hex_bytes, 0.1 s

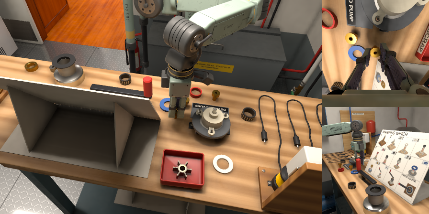R 56 535 442, 0 100 0, -4 0 -100, 22. Base. Camera 587, 1 77 64, 100 -2 0

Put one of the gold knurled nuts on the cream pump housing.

85F84E7567FF7FF72BFFF800800800
